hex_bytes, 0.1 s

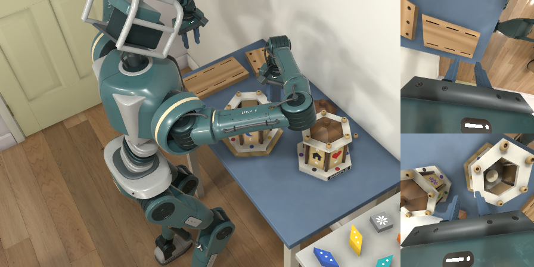R 112 1202 1202, -5 99 -9, -89 0 46, 36. L -172 1170 1504, -1 100 1, -85 0 -52, 36. Base. Camera 1413, -9 74 66, 99 12 0

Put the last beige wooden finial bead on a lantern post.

7987BA81D7F17A68CAACE800800800800800800ACC800800800
